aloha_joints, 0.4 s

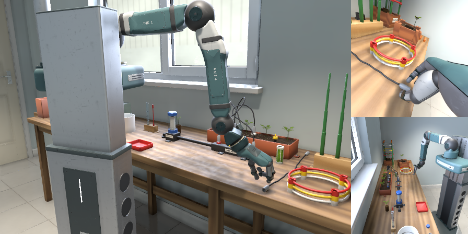R joints 87 76 97 -34 29, 115 -551 43, 30 -11 -95, -35 -94 0, 15, tips 15 26 124, 15 68 125, 7 43 74. Torso joints 793. Base. Camera -791 -603 459, 90 37 -22, 37 -93 -2
[1.524, 1.324, 1.701, -0.596, 0.513, 0.15, 0.015, 0.026, 0.124, 0.015, 0.068, 0.125, 0.007, 0.043, 0.074, 0.793, 0.000, 0.000, 0.000]

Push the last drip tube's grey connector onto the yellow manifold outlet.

[1.535, 1.406, 1.592, -0.569, 0.514, 0.07, 0.015, 0.031, 0.124, 0.015, 0.063, 0.125, 0.007, 0.044, 0.075, 0.793, 0.000, 0.000, 0.000]
